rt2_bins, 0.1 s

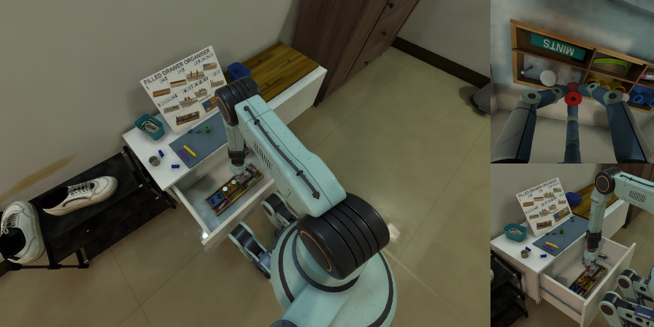R 413 -104 89, -1 0 -100, 27 96 0, 19, tips 0 -16 146, 16 9 146, -16 10 146. Base. Camera 71 167 1048, 34 -32 -89, -68 -73 0

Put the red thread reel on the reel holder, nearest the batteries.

0 128 128 126 129 128 128 247 128 128 128 128 128 128 128 128 128 128 128 128
